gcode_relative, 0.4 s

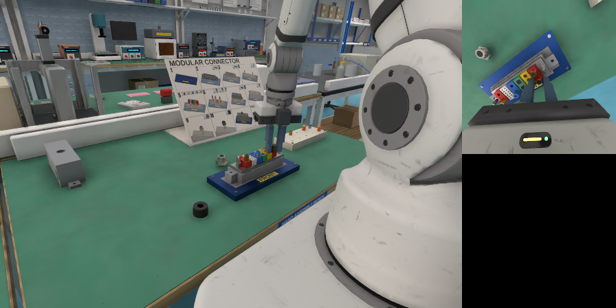R 416 -231 79, 1 -1 -100, -48 -88 0, 19. Base. Camera 26 275 346, 67 -61 -42, -66 -75 4

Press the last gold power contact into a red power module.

G91 G1 X1.2 Y-1.3 Z20.8
